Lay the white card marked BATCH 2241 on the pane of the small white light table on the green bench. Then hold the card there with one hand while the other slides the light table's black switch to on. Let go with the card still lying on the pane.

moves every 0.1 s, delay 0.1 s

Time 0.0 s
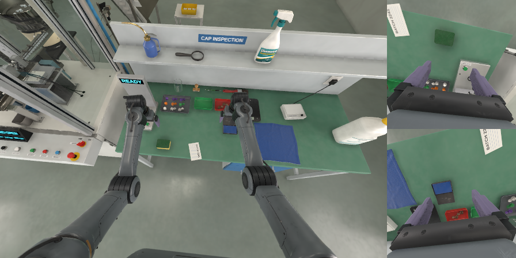C565 R556684350500600500400500509094e559623260 L437681343500600500400500509094e437636253

hold
B501497500
B502489500
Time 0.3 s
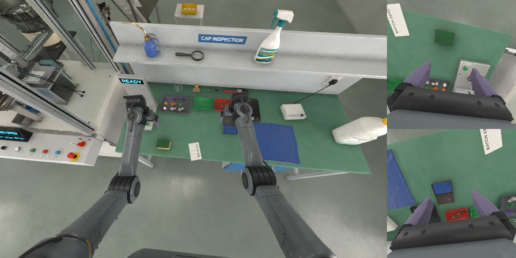C565 R556684350500600500400500509094e558623260 L437680343500600500400500509094e437636253

B504479500
B506468500
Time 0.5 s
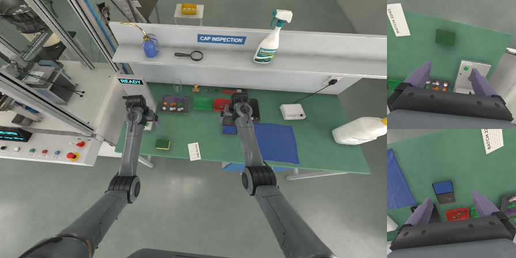C565 R556684350500600500400500509094e557623260 L436680343500600500400500509094e436636253

B508459501
B510451501
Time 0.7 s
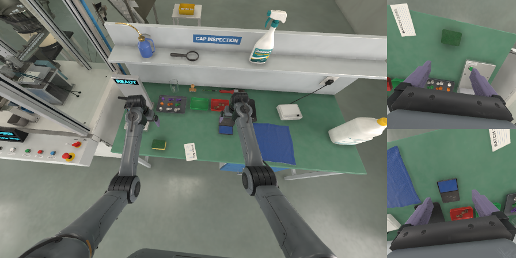C565 R556684350500600500400500509094e556623260 L437680343500600500400500509094e435636253

B511445501
B512440500
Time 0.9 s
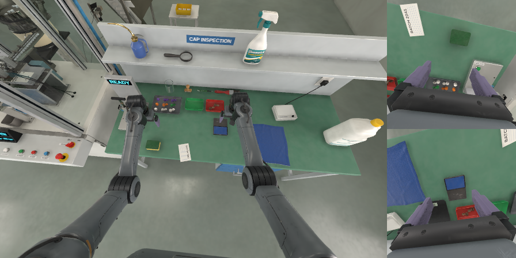C565 R556684350500600500400500509094e556623260 L437680343500600500400500509094e434636253

B513437500
B513436501
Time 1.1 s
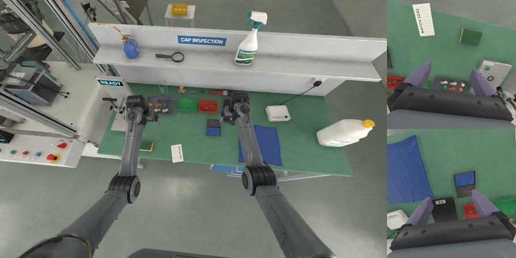C565 R556684350500600500400500509094e555623260 L437680343500600500400500509094e433636253

B512437501
B512440501
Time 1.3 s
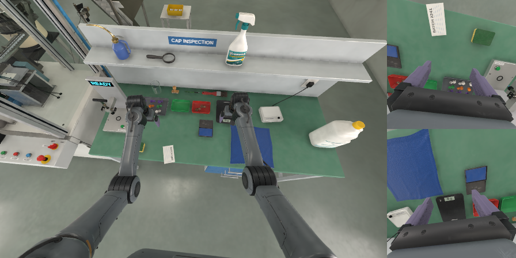C565 R556684350500600500400500509094e555623259 L437680343500600500400500509094e433636253

B511445501
B510451500
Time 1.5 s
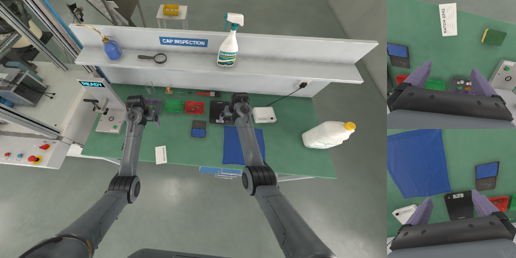C565 R557684350500600500400500509094e555623260 L437681343500600500400500509094e434636253

B508458500
B507466500
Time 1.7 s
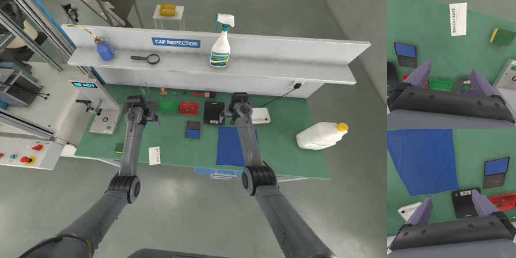C565 R556684350500600500400500509094e556623260 L437681343500600500400500509094e434636253

B505476500
B503487500
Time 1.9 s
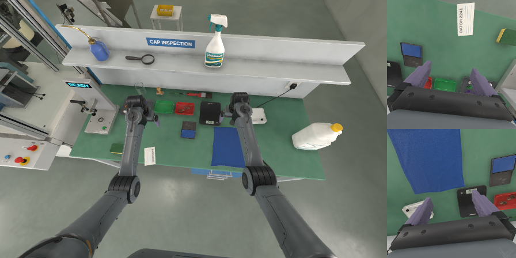C565 R557684350500600500400500509094e557623260 L437681343500600500400500509094e435636253

hold
hold
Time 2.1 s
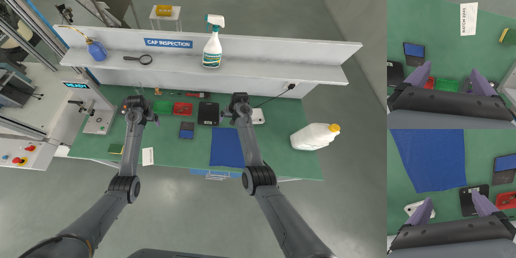C565 R557684350500600500400500509094e558623260 L437681343500600500400500509094e436636253

hold
hold
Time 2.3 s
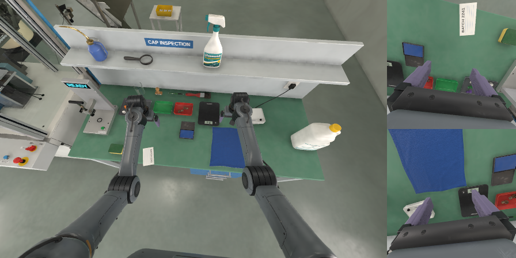C565 R556684350500600500400500509094e559623260 L436680343500600500400500509094e437636253

hold
hold
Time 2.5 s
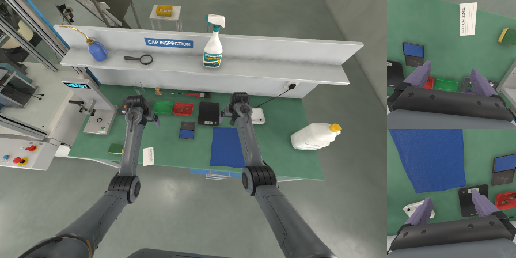C565 R556684350500600500400500509094e559623260 L437680343500600500400500509094e437636253

R489503501504499500495 L497507492500499500500
R477508501508498501500 L494516483500497500500
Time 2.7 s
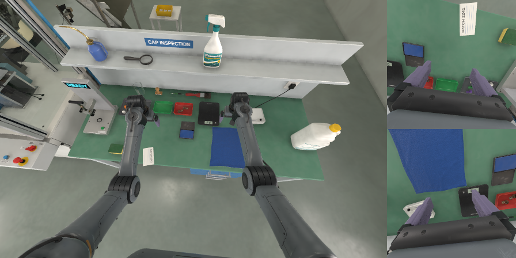C565 R556684351500600501400500509094e558623260 L437681343500600500400500508094e437636253

R465514500511497501500 L491526473500495500500
R457515502514496501500 L489532467500494500500
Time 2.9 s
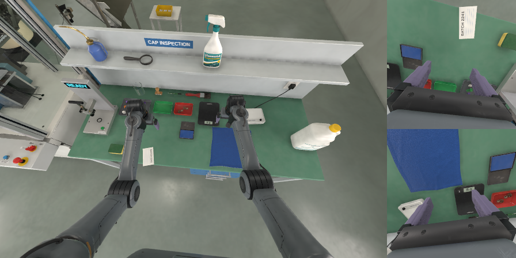C565 R550687351499600508400499507094e557626257 L435685338500600500400500506094e436638249

R451515503516496501500 L488536463500493500500
R449516503518496501500 L486538461500492500500
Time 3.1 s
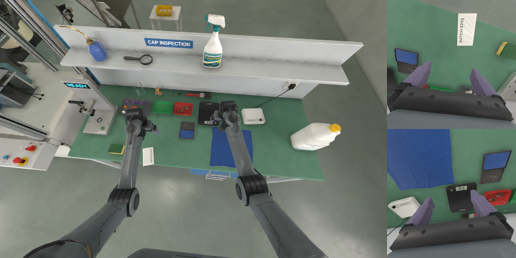C565 R539690351498598519400498503089e554629253 L432693330500600500400500501094e436642242

R449516503518495501500 L487539461500492500500
R449516502517495502500 L488540463500492500500
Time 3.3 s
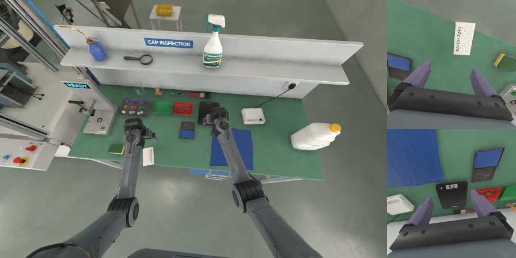C565 R528694352497595532400497500089e551633248 L429701321500600500400500494094e436644233

R450515503517495502500 L489541466500494500500
R450514503518496501500 L490541470500496500500
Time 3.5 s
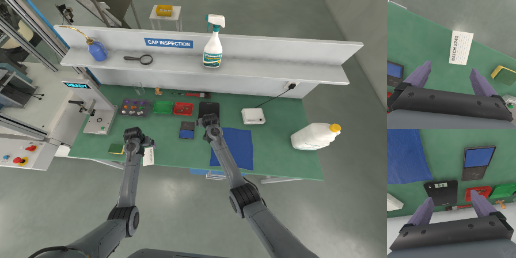C565 R517697353494590544400496495089e548634244 L427711313500600500401500488094e437646226

R451513502517496501500 L492540475500497500500
R456513502515496501500e491497501 L493538480500497501500
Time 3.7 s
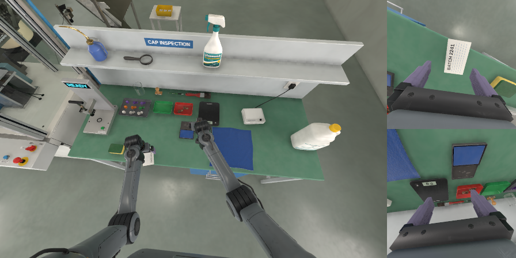C565 R505700353492583555400496492089e545635242 L425720307501600500401501486094e438647220

R467510502512497501500e497496506 L495531485
R479506502508498500500e498496506 L497521490501499500500
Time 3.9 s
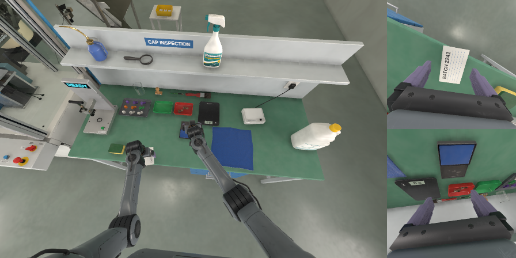C565 R496703353490577563401496488089e543634242 L423728302500600499401500484094e439647218

R489503501504498500500e499497504 L499511495
hold
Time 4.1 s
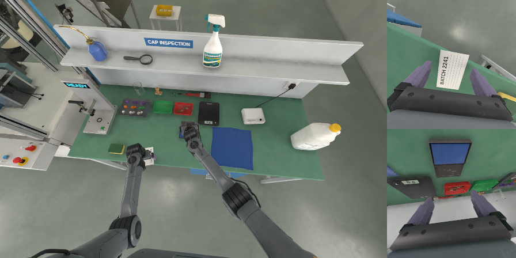C565 R492704354489574567401497487089e542633244 L423732301500600500401500483094e440647217

hold
hold
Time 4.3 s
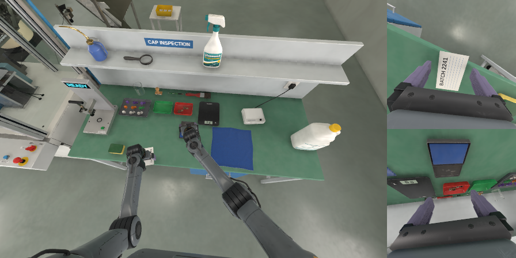C565 R492704354489573567401497486089e542633244 L423732300500600500401500483094e440647217

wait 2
L499500500
hold
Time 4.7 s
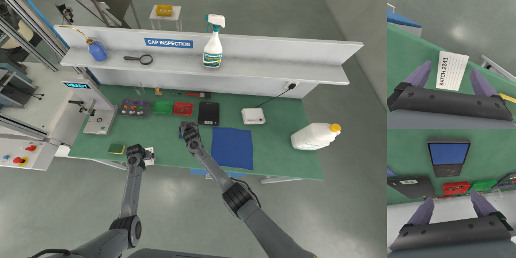C565 R492704354488573567401497486089e542633244 L423732301500600500401500483094e440647217

L499500501
hold
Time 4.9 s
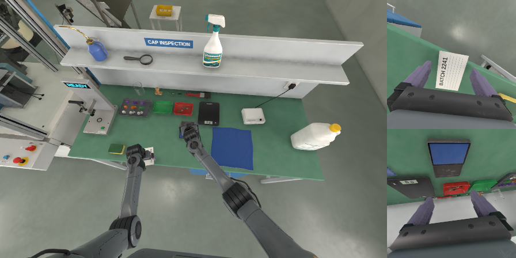C565 R492704354488573567401497486089e542633244 L422732301500600500401500483094e440647217

hold
hold
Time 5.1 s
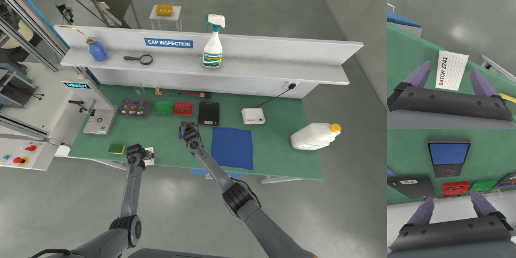C565 R492704354488573567401497486089e542633244 L422732301500600500401500483094e440647217

L500506500
L499513500
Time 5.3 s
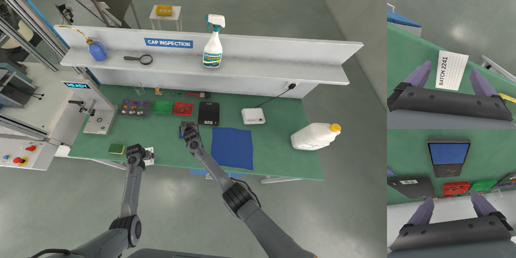C565 R492704354488573567401497486089e542633244 L422733301500600500401500483094e440647217

L499513500
L499510500
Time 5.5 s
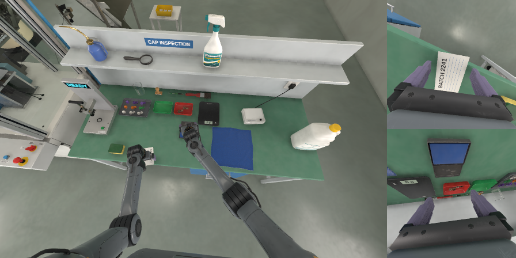C565 R492704354488573567401497486089e542633244 L422736301500600500401500483094e440647218

L500509500
L500509500
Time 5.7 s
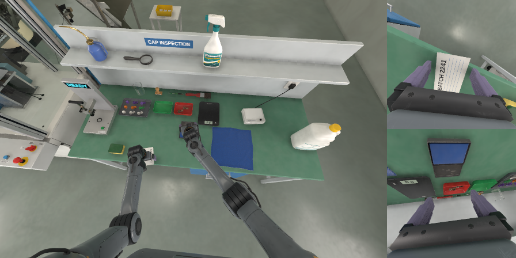C565 R492704354488573567401497486089e542633244 L422738301500600500401500483094e440647219

hold
hold
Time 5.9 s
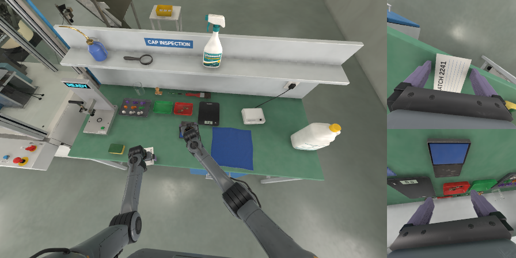C565 R492704354488573567401497486089e542633244 L422739301500600500401500483094e440647220

L499500500500500500486
hold
hold
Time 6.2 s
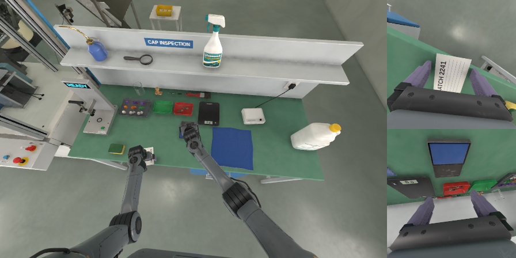C565 R492704354488573567401497486089e542633244 L422739301500600500401500483094e439647220

hold
hold
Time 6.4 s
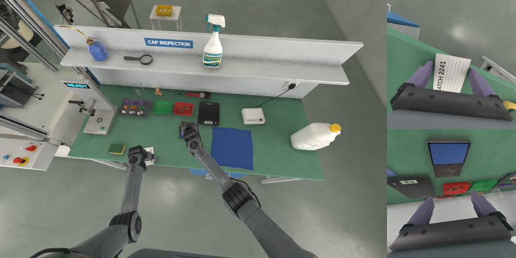C565 R492704354488573567401497486089e542633244 L422739301500600500401500483081e439647220

hold
hold
L501499500500500500497
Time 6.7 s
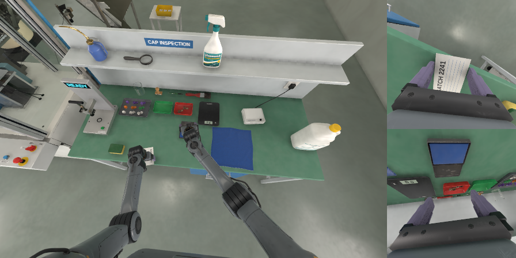C565 R492704354488573567401497486089e542633244 L422739301500600500401500483080e439647220

hold
L500500500500500500497
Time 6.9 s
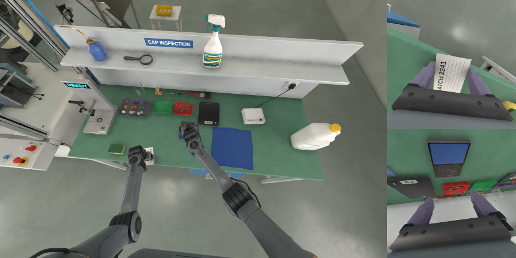C565 R492704354488573567401497486089e542633244 L422739301500600500401500483077e440647220

hold
L500500500500500500497
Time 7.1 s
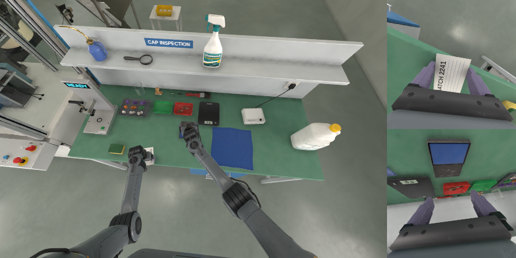C565 R492704354488573567401497486089e542633244 L422739301500600500401500483076e440647220

hold
L500494500500501500500
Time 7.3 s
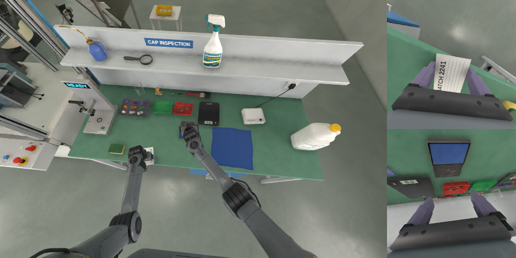C565 R492704354488573567401497486089e542633244 L422739301500600500401500483076e440647220

L499482501501504501500
L500474507504509502500
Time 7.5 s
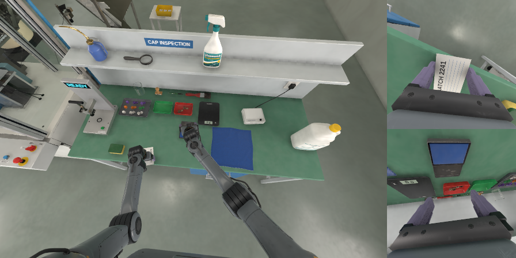C565 R492704354488573567401497486089e542633244 L422738301500600500401500484076e440647220

L502471518506515503500
L505473534507521505500
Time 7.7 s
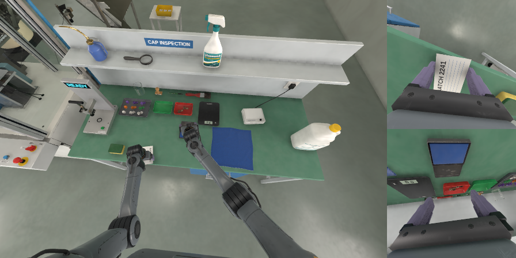C565 R492704354488573567401497486089e542633244 L422732302499600503400499490076e439647217

L506480550510526506500
L507486559511529506500
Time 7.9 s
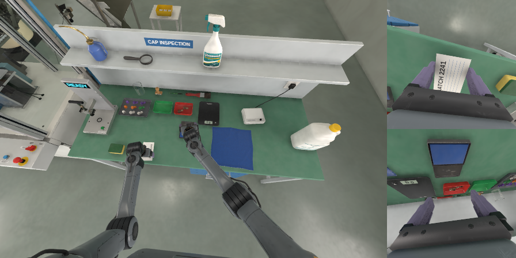C565 R492704354488573567401497486089e542633244 L423725312495599511401494511076e434647220

L509488561511530506500
L509487561512530506500
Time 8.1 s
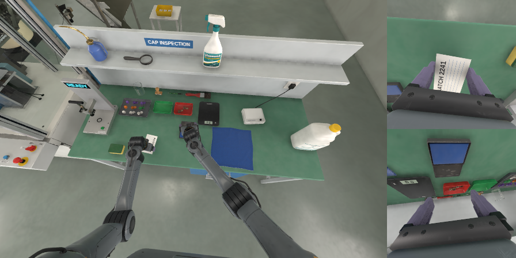C565 R492704354488573567401497486089e542633244 L424723322494598518404489527076e433646224

L509487561512530506500
L509488558511528506500
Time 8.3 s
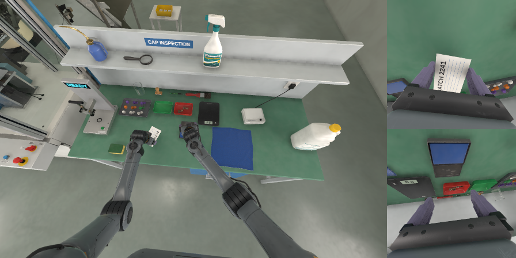C565 R492704354489573567401497486089e542633244 L426720336495596528414481547076e429644233

L510488555511527506500
L508490546509523505500
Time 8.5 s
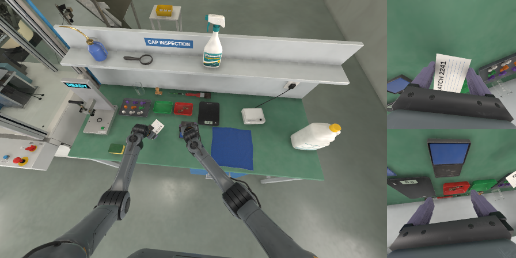C565 R492704354489573567401497486089e542633244 L428718348497593537427473563076e427641242

L505493532506516503500
L504496518504509501500
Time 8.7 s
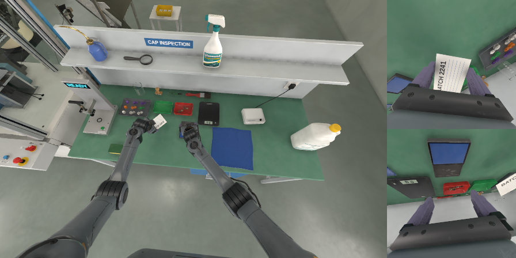C565 R492704354489573567401497486089e542633244 L430715361501590544443464574076e425636252

L502498507
hold
